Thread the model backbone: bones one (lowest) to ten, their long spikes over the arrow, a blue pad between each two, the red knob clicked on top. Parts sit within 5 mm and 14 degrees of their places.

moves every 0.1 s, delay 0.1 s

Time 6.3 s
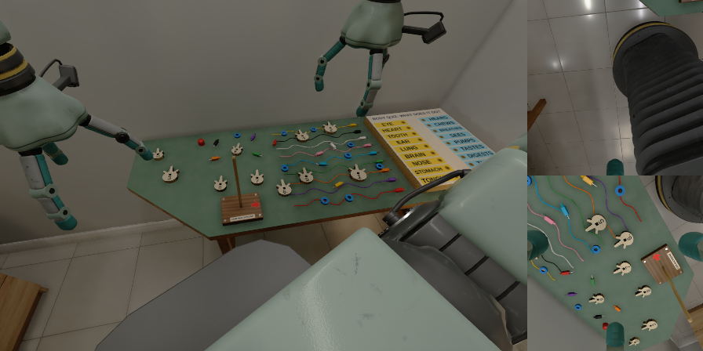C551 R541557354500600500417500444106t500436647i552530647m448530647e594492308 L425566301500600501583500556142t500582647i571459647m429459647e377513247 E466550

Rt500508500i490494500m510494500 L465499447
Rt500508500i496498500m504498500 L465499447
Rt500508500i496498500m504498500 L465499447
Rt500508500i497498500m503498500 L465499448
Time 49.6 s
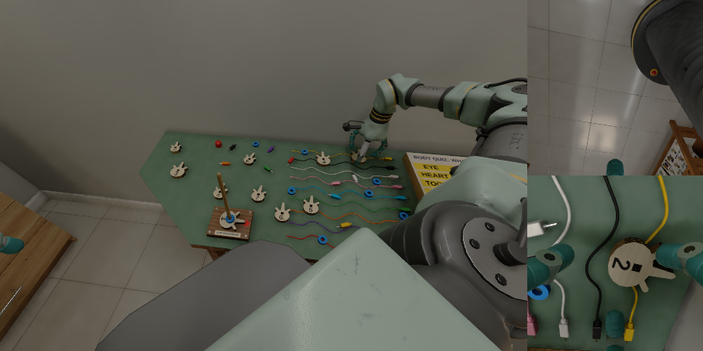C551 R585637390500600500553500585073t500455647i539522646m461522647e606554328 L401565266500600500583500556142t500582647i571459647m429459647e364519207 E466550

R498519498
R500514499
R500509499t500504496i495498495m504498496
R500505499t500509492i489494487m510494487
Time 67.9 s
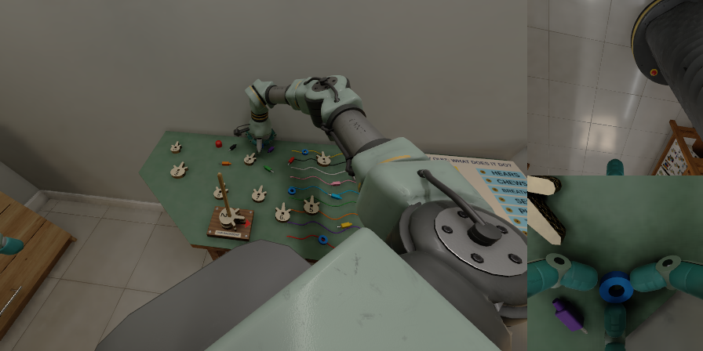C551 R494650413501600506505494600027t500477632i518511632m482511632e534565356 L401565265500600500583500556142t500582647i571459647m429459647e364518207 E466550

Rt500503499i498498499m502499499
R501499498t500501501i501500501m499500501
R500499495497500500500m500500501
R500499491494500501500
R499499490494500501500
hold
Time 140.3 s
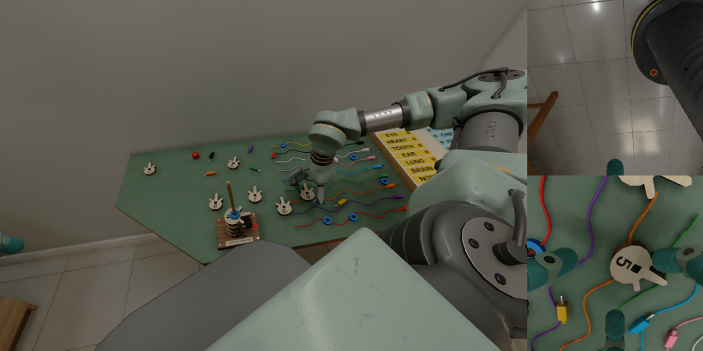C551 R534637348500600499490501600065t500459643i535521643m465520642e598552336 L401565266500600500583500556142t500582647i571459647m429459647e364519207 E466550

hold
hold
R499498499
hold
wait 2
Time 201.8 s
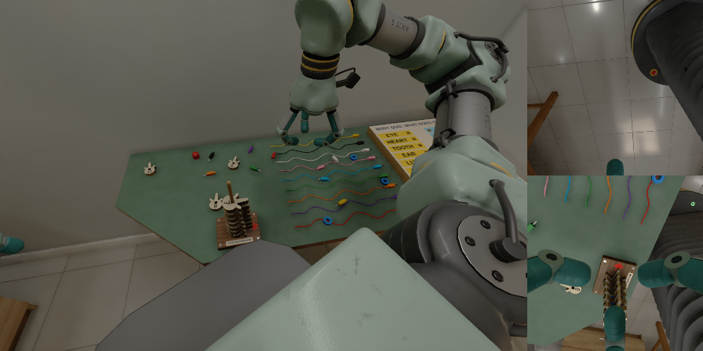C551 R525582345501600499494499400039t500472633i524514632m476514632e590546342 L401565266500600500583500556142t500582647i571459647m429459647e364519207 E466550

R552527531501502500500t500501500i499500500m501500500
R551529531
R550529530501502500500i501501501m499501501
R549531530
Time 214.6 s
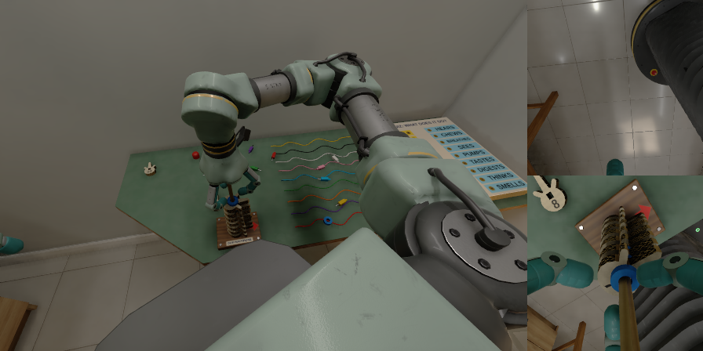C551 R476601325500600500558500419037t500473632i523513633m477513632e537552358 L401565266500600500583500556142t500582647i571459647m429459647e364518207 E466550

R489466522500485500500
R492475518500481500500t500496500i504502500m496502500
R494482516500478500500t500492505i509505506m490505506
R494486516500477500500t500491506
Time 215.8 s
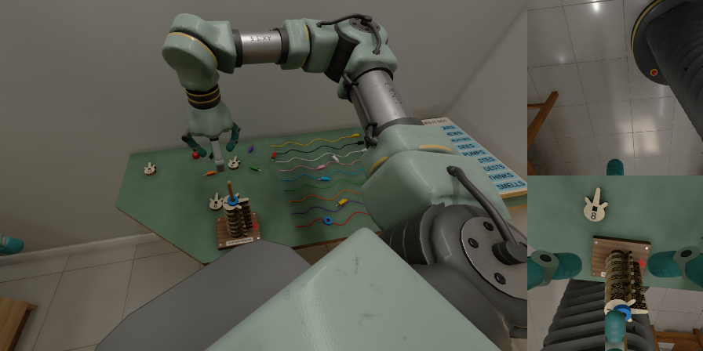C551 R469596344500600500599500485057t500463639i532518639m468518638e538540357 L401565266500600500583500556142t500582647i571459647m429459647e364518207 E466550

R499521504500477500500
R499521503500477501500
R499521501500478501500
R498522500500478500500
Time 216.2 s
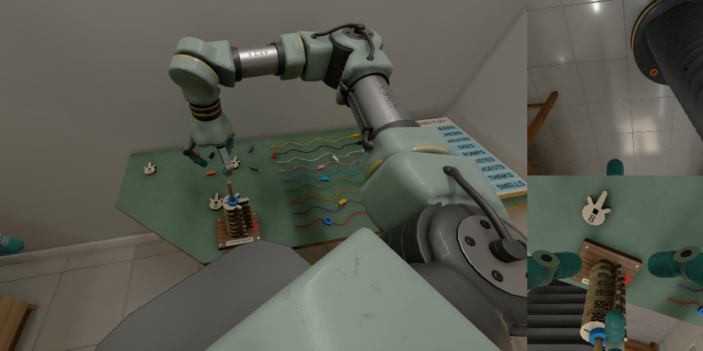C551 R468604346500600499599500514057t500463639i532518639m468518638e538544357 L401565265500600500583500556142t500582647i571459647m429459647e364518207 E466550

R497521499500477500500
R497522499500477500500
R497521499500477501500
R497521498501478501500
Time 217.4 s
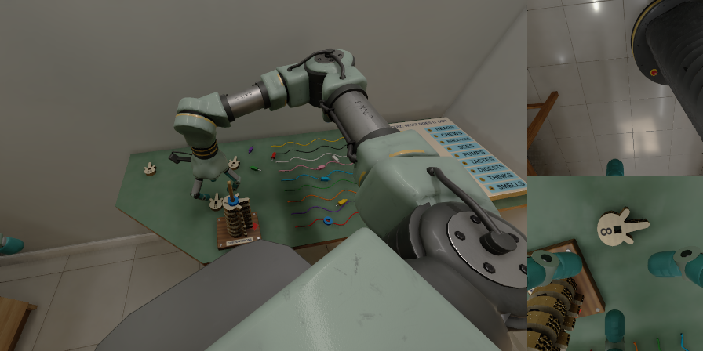C551 R463628342501600500554500584057t500463639i532518639m468518638e529553357 L401565265500600500583500556142t500582647i571459647m429459647e364518207 E466550

R492519492500477500500e487512498
R492518492500478500500e485514497
R492515492500480500500e486511497
R493512493500484501500e489506498
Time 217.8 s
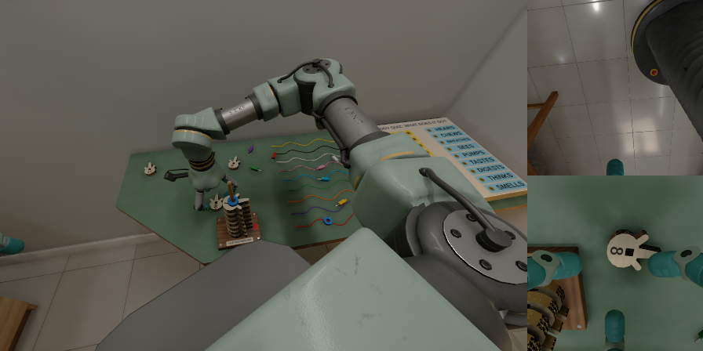C551 R460635340501600500531500595057t500463639i532518639m468518638e526557357 L401566265500600500583500556142t500582647i571459647m429459647e364519207 E466550

R496507495500490501500e493504499
hold
hold
hold
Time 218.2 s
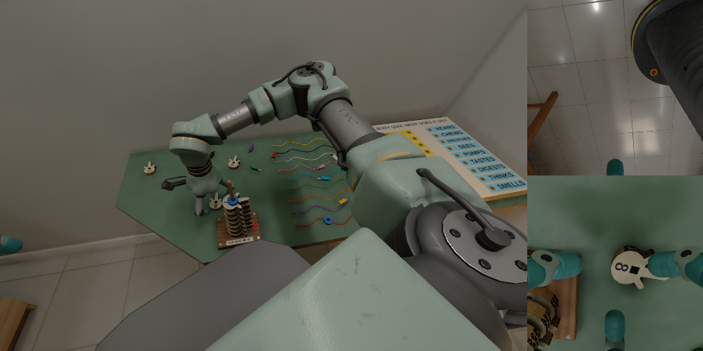C551 R458636339500600500520500598057t500463639i532518639m468518638e523557356 L401565265500600500583500556142t500582647i571459647m429459647e365518207 E466550

hold
R501512500
R501523500501501500500
R501528499
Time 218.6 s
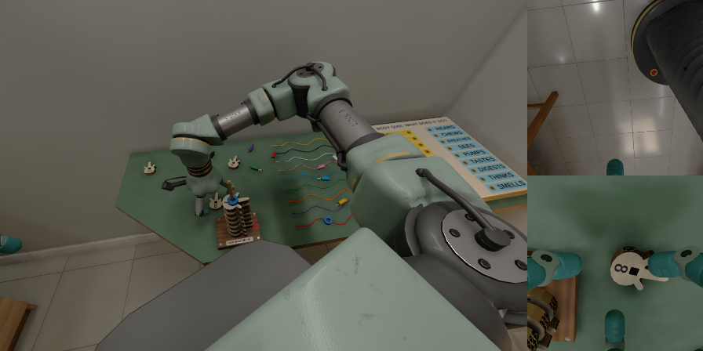C551 R458640339500600500520500598057t500463639i532518639m468518638e523560356 L401565266500600500583500556142t500582647i571459647m429459647e364518207 E466550

R501523500
R501516500
R502510500t500502498i497498495m504498495
R501506499t500512493i490494494m511494494
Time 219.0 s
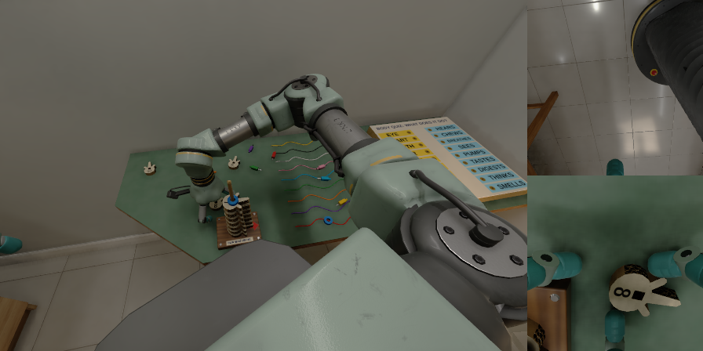C551 R458647339501600500521500598056t500464639i531518638m469518637e522564355 L401565265500600500583500556142t500582647i571459647m429459647e365518207 E466550

R501504499i490495495
R501503499t500508496i492496498m508496498
R501502500t500503499i503503500m497502500
hold
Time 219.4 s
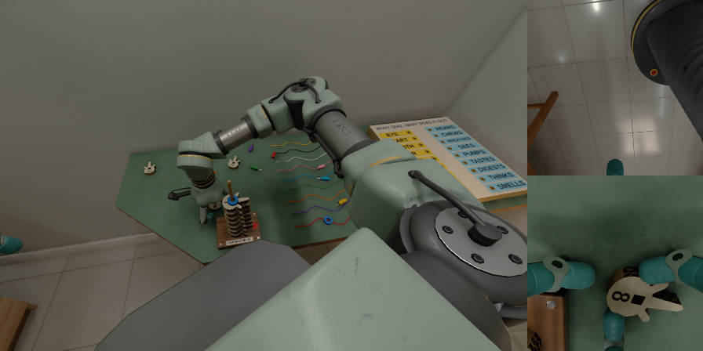C551 R458648339500600500521499598040t500475633i526514634m474514633e522565355 L401565266500600500583500556142t500582647i571459647m429459647e364518207 E466550

Rt500498502i497500499m503500499
Rt500494502i489494497m511495497
R501499499t500498498i487493496m512493496
Rm510495497
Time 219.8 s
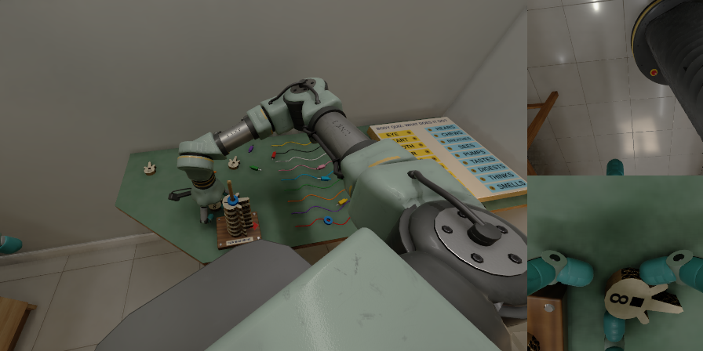C551 R458649339500600500520500598040t500471634i525512633m475512633e522566355 L401565265500600500583500556142t500582647i571459647m429459647e365518207 E466550

hold
hold
hold
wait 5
R497486502500503500500
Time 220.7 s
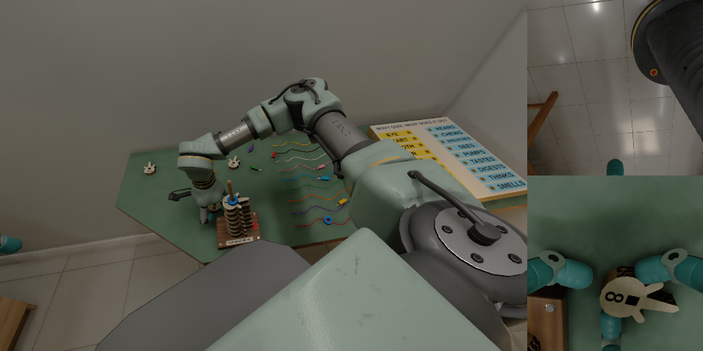C551 R458649339500600500521500598038t500473631i525511633m475510633e522566355 L401565265500600500583500556142t500582647i571459647m429459647e365518207 E466550

R494473506500507500500
R491461508500513501500
R491457508500518500500
R491454506500521500500
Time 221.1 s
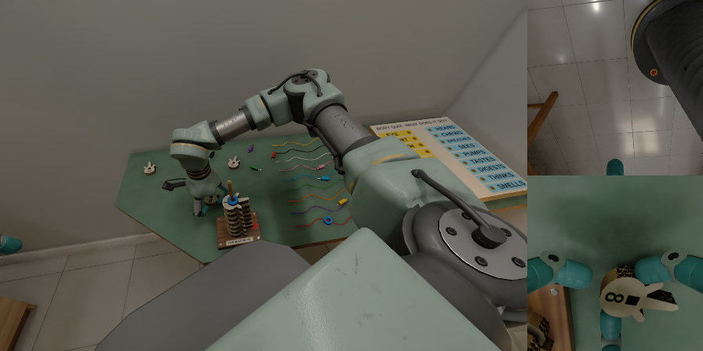C551 R455638341500600500534500594038t500473631i525511633m475510633e521559356 L401565265500600500583500556142t500582647i571459647m429459647e365518207 E466550

R493453506500522500500
R495453503499523500500
R498453502499523500500
R500452499500523500500
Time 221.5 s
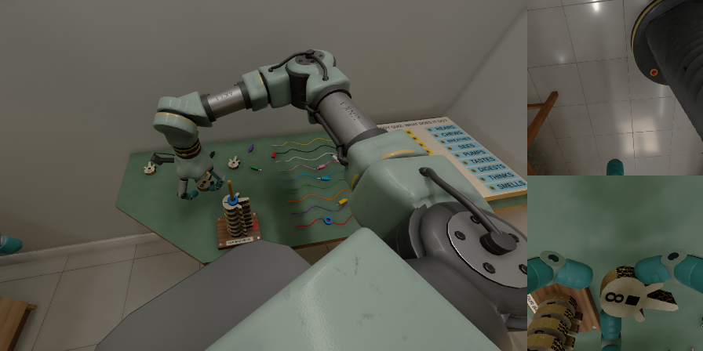C551 R453623343500600500556500583038t500473631i525511633m475510633e521552356 L401565265500600500583500556142t500582647i571459647m429459647e365518207 E466550

R502452497500522500500
R505452494500522500500
R509454492500522500500
R513456488500523499500
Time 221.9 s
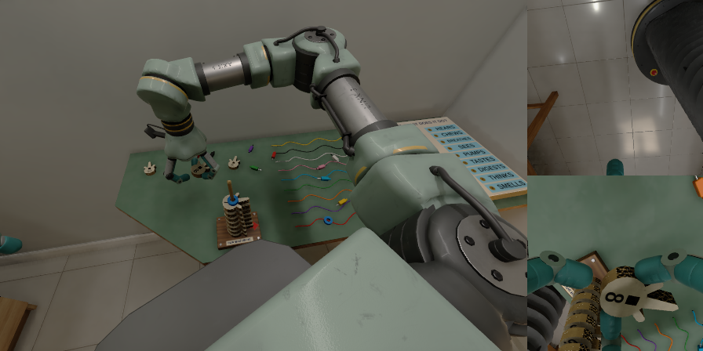C551 R453606342500600500577500564038t500473631i525511633m475510633e522543356 L401565265500600500583500556142t500582647i571459647m429459647e365518207 E466550

R516457485500522499500
R519460481499522499500e509484499
R521462479499522500500
R525467477500523500500
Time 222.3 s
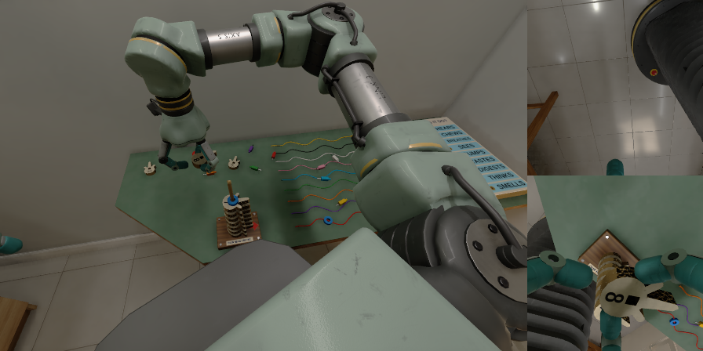C551 R460590335500600499593500536038t500473631i525511633m475510633e527534355 L401565265500600500583500556142t500582647i571459647m429459647e364518207 E466550

R527470474500523500500
R530475472500523499500
R530478470499522499500
R528485473499519499500
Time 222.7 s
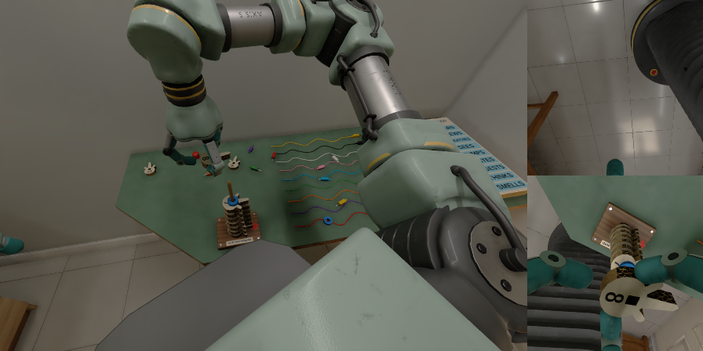C551 R470581326500600500600500508038t500473631i525511633m475510633e533531355 L401565265500600500583500556142t500582647i571459647m429459647e364518207 E466550

R523491476499516499500
R515496485500510499500
hold
hold
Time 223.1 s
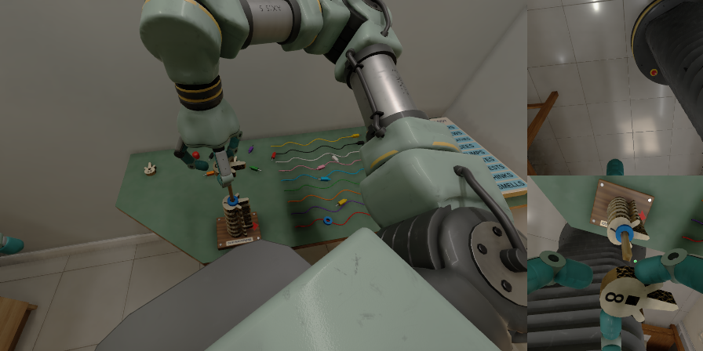C551 R476579320501600500600499493038t500473631i525511633m475510633e535530355 L401565266500600500583500556142t500582647i571459647m429459647e364518207 E466550

hold
hold
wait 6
R500506502499500498500
R499513504498500496500
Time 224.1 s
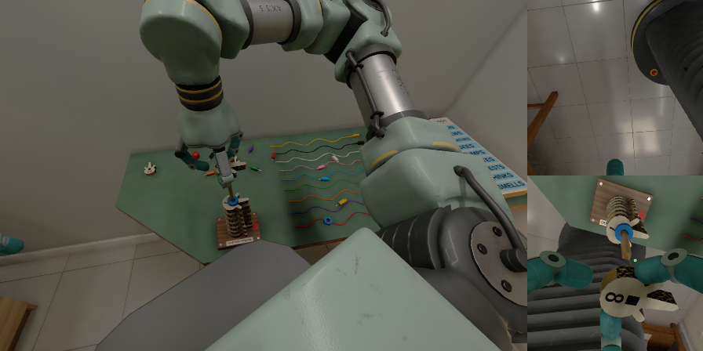C551 R476579320501600499600499494038t500473631i525511633m475510633e535531355 L401565266500600500583500556142t500582647i571459647m429459647e364518207 E466550

R499516504
R500514502
R501512500
R501513499
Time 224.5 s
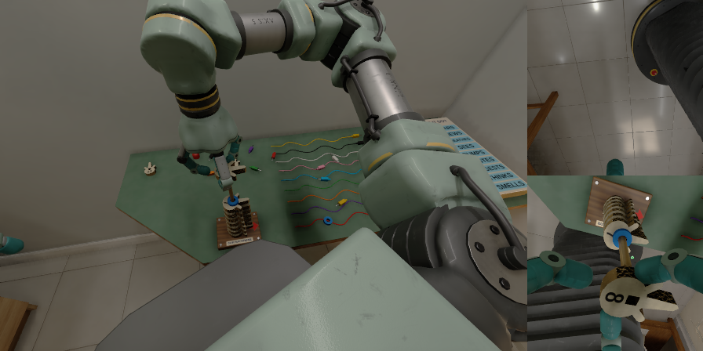C551 R475584321505600497600495494038t500473631i525511633m475510633e534534356 L401565266500600500583500556142t500582647i571459647m429459647e364518207 E466550

R501511498
R501509499
R501506499
R501506500
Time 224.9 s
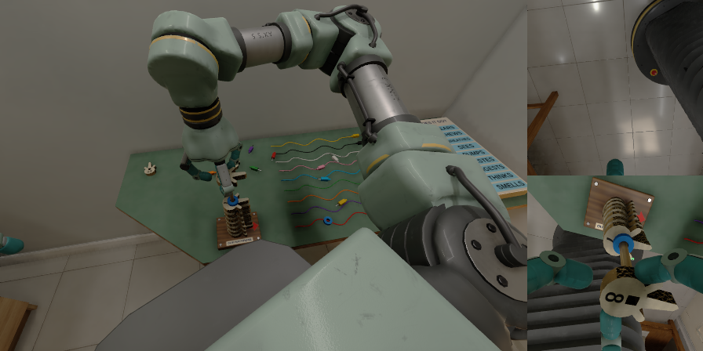C551 R475589321505600497600495494038t500473631i525511633m475510633e533537356 L401565266500600500583500556142t500582647i571459647m429459647e364518207 E466550

R501505500
R501505499
R501505499
R501510499
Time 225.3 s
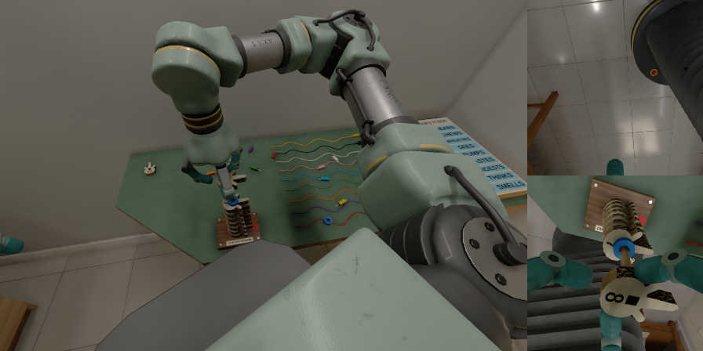C551 R475591321505600497600495494038t500473631i525511633m475510633e533538357 L401565266500600500583500556142t500582647i571459647m429459647e364518207 E466550

R501525499
R501539499
R502538499
R502527500m509498496
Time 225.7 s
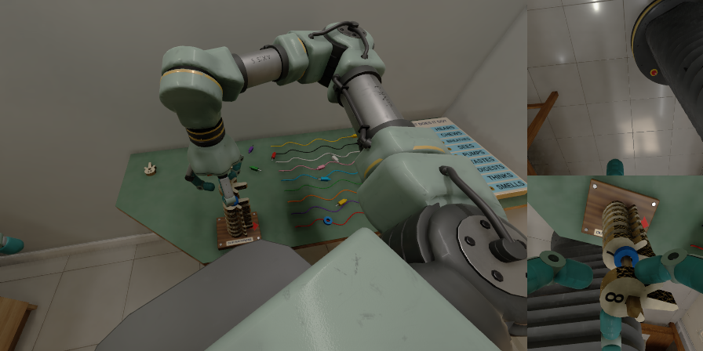C551 R475601321505600497600495494038t500473631i525511633m475510633e533546357 L401565266500600500583500556142t500582647i571459647m429459647e364518207 E466550

R501513500t500498502i494500499m506500499
Rt500495504i501504502m499504502
Rt500492505i506507504m494507504
Rt500493505i507508504m493507504
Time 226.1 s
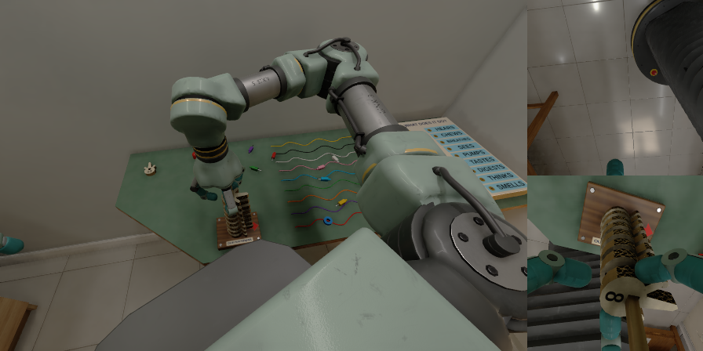C551 R475606321505600497600495494042t500470634i526512635m474512635e533548357 L401565266500600500583500556142t500582647i571459647m429459647e364518207 E466550

Ri507506503m495506503
Ri503502501m498503501
Rt500499501
hold
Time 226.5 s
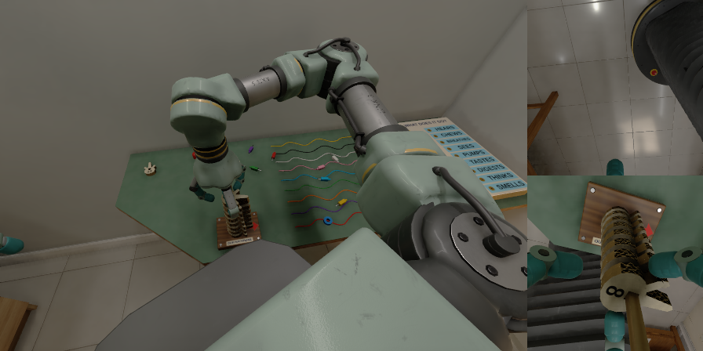C551 R475606321505600497600495494057t500464638i532519638m468518638e533548357 L401565266500600500583500556142t500582647i571459647m429459647e364518207 E466550

hold
hold
hold
R501483500
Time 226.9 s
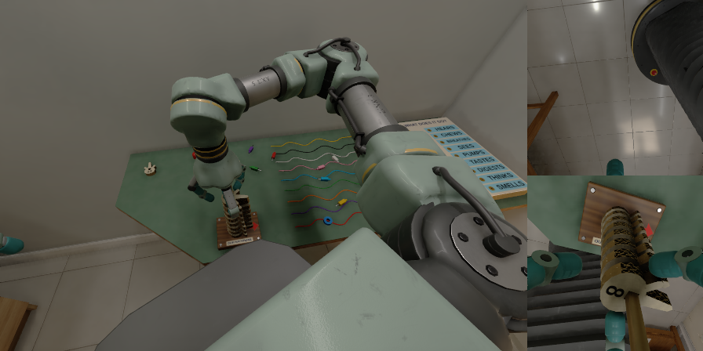C551 R475606321505600497600495494057t500463639i532519638m468518638e533548357 L401565266500600500583500556142t500582647i571459647m429459647e364518207 E466550

R502467501
R508451505
R519447509
R535455515
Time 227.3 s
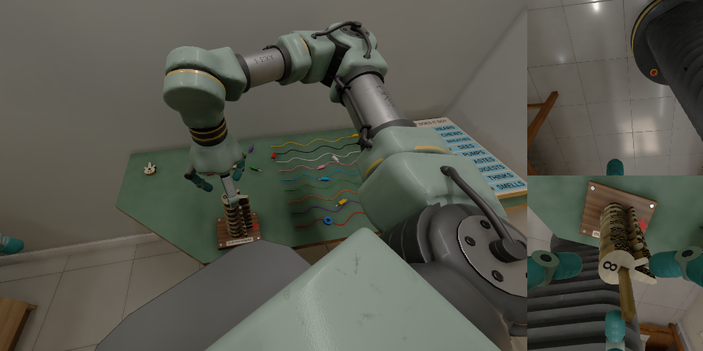C551 R478592323505600498600495494057t500463639i532519638m468518638e537538357 L401565266500600500583500556142t500582647i571459647m429459647e365518207 E466550

R549468519t500498502i503502505m496502505
R558485521500499500500t500492508i507504509m492504509
R562498522500497499500i507504507
R562508522500491500500
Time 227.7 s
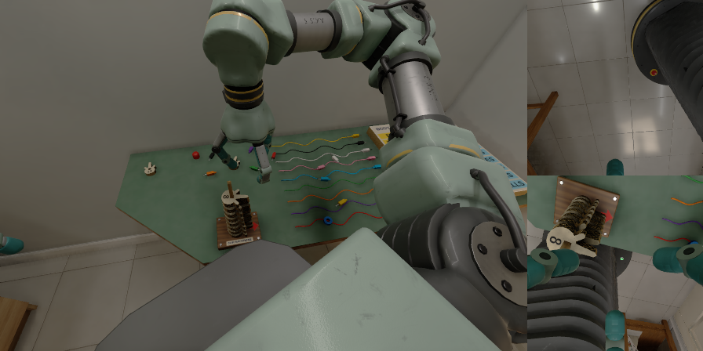C551 R496584330504600498600496495072t500457645i539522646m461522646e560534354 L401565266500600500583500556142t500582647i571459647m429459647e364518207 E466550

R561513522500484500500
R560517521500480501500t500499500
R560520520500478501500
R559523519500478501500
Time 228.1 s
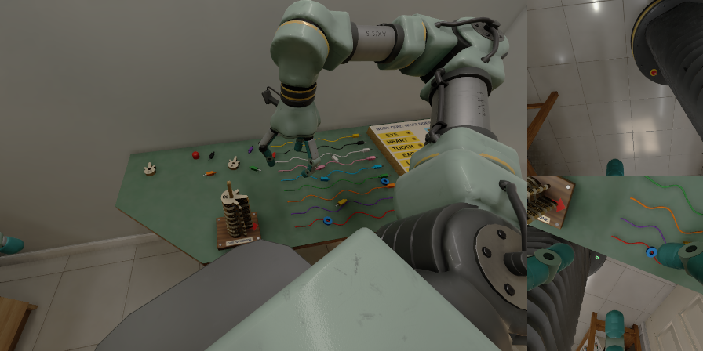C551 R518590338503600498599497517075t500455646i540523646m460523647e586540344 L401565266500600500583500556142t500582647i571459647m429459647e364519207 E466550

R558525519500477500500
R557526519500477500500
R557527519500478500500
R556528519501478501500
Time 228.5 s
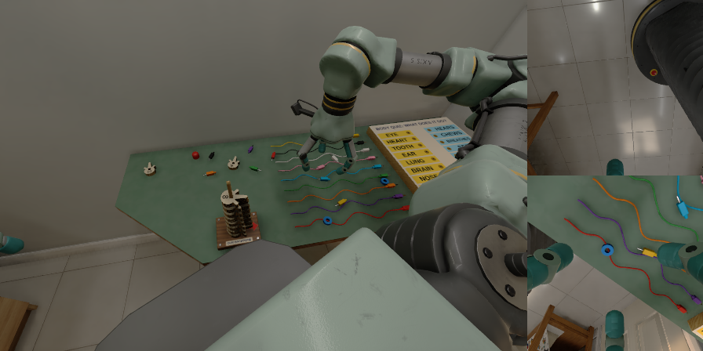C551 R536599345503600498591498540075t500454646i540523646m460523647e601546333 L401565266500600500583500556142t500582647i571459647m429459647e364519207 E466550

R556529518501478501500
R555530518501477501500
R555530518500477500500
R555531518501477500500
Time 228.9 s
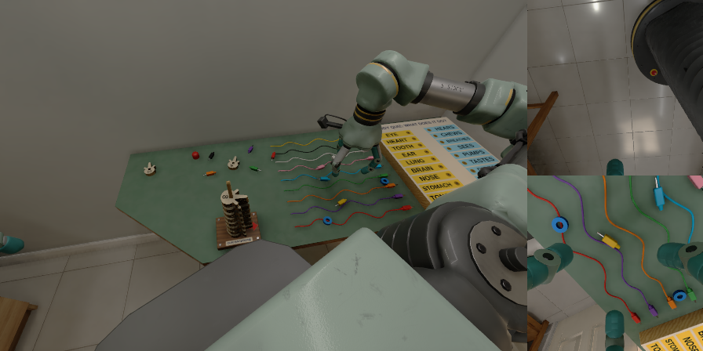C551 R559612353501600499575500567075t500454646i540523646m460523647e616554314 L401565266500600500583500556142t500582647i571459647m429459647e364519207 E466550

R554531518501477500500e515508472
R554532517501478501500
R553532518501478501500
R553533517501478500500
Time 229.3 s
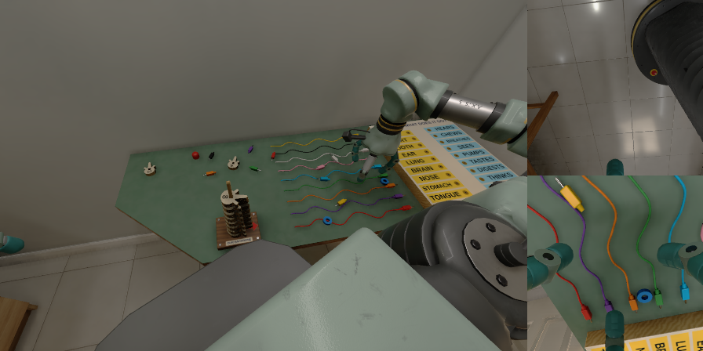C551 R578624359500600499553501585075t500454646i540523646m460523647e621557305 L401565266500600500583500556142t500582647i571459647m429459647e364519208 E466550

R552532517501478500500
R547528515501480500500e501502497
R539523512501484500500e500505499
R523514507501490500500e499503502
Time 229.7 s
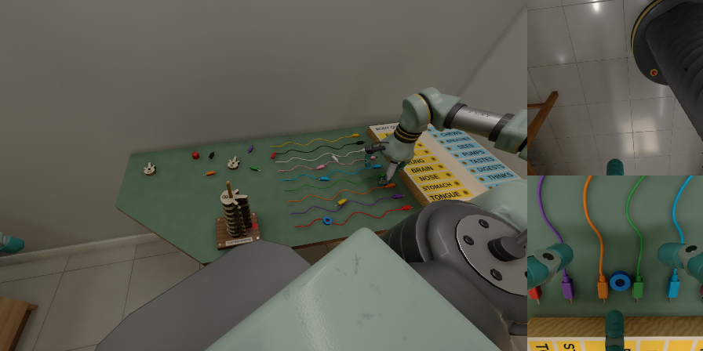C551 R596635365500600500531501595075t500454646i540523646m460523647e622557303 L401565266500600500583500556142t500582647i571459647m429459647e363519207 E466550

R510505502
hold
hold
hold
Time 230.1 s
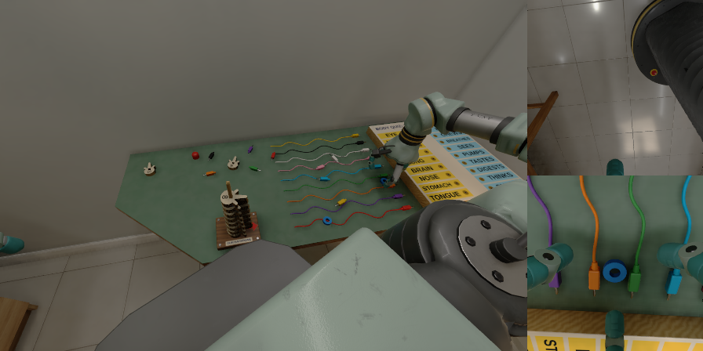C551 R598637366500600500527500596075t500454646i540523646m460523647e622557303 L401565266500600500583500556142t500582647i571459647m429459647e364519207 E466550

R500499499
hold
R499504499
R497512498500499500500
R496518498
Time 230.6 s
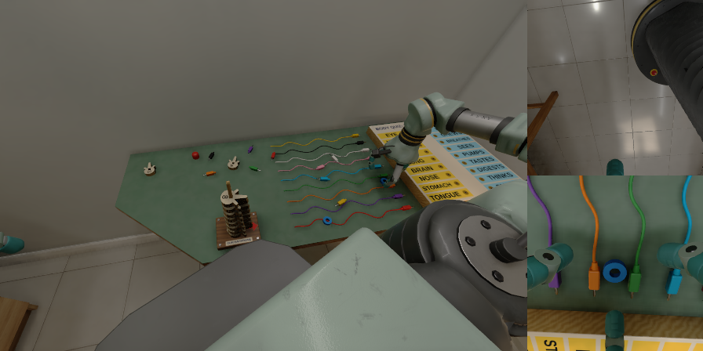C551 R598638366500600500527500596075t500454646i540523646m460523647e622557304 L401565266500600500583500556142t500582647i571459647m429459647e363519207 E466550

R497520498
R498517499
R499512499
R500506499
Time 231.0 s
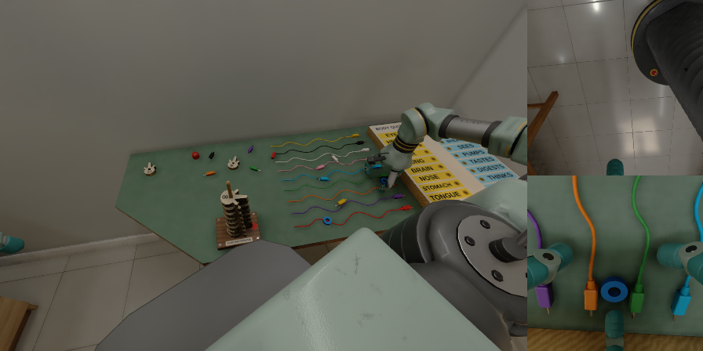C551 R597645366500600500526500597075t500454646i540523646m460523647e621558306 L401565266500600500583500556142t500582647i571459647m429459647e364519207 E466550

hold
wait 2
Rt500502500i497499500m503499499
Rt500506500i493496500m508496499
Rt500510499i488493498m513493498
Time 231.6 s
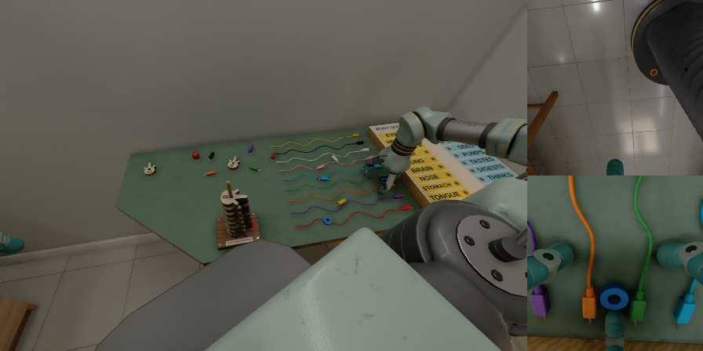C551 R598647366500600500526500597073t500455646i539522646m461522646e621558307 L401565266500600500583500556142t500582647i571459647m429459647e364519208 E466550

Rt500500499i500499500m499500500
R500500498t500498500i501500500m498501500
R499501499t500501499i499499499m500500499
R499502499t500506499i493496498m506497498
